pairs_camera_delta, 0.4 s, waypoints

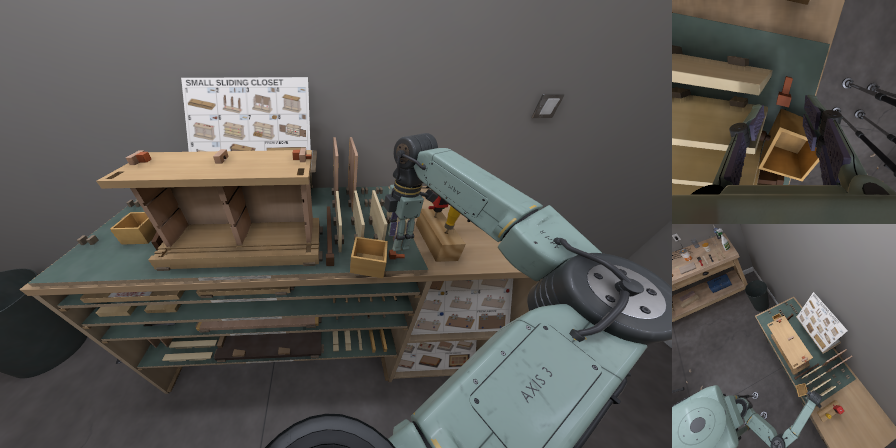R 172 38 636, 0 80 60, 20 59 -78, 51. Base. Camera 508, 0 -80 -60

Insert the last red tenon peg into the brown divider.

position x=-2 y=+46 z=+35 rotation rx=+0.2 ry=+0.4 rz=+0.3
